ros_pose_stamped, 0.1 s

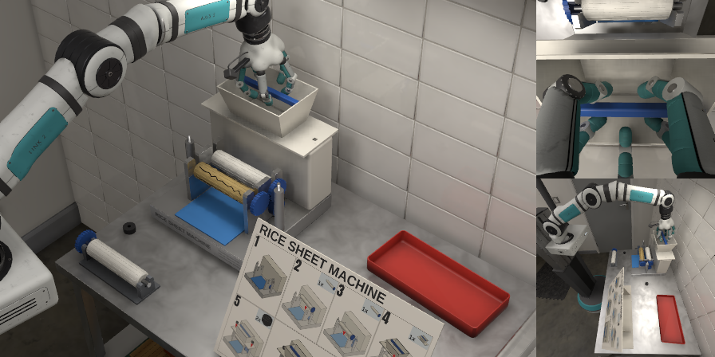R 829 119 299, 20 0 -98, 69 71 14, 55, tips 0 -39 146, 35 -11 146, 20 27 147, -20 27 146, -32 -11 147. Base. Camera -195 -1189 1438, 47 60 -65, 78 -63 -3
pose: {position: {x: 0.8291, y: 0.1191, z: 0.2991}, orientation: {x: 0.379, y: 0.920, z: 0.039, w: 0.093}}
gripper: {position: 0.0553}
thumb: {thumb_x: 0.0000, thumb_y: -0.0391, thumb_z: 0.1464}
index: {index_x: 0.0351, index_y: -0.0114, index_z: 0.1464}
middle: {middle_x: 0.0200, middle_y: 0.0275, middle_z: 0.1466}
ring: {ring_x: -0.0200, ring_y: 0.0273, ring_z: 0.1461}
little: {little_x: -0.0322, little_y: -0.0106, little_z: 0.1466}
base: {forward: 0.0000, left: 0.0000, turn_left: 0.000}

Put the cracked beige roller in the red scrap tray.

pose: {position: {x: 0.8288, y: 0.1188, z: 0.3000}, orientation: {x: 0.379, y: 0.920, z: 0.039, w: 0.093}}
gripper: {position: 0.0559}
thumb: {thumb_x: 0.0000, thumb_y: -0.0381, thumb_z: 0.1464}
index: {index_x: 0.0347, index_y: -0.0112, index_z: 0.1464}
middle: {middle_x: 0.0215, middle_y: 0.0296, middle_z: 0.1466}
ring: {ring_x: -0.0218, ring_y: 0.0297, ring_z: 0.1461}
little: {little_x: -0.0347, little_y: -0.0109, little_z: 0.1465}
base: {forward: 0.0001, left: 0.0001, turn_left: 0.000}
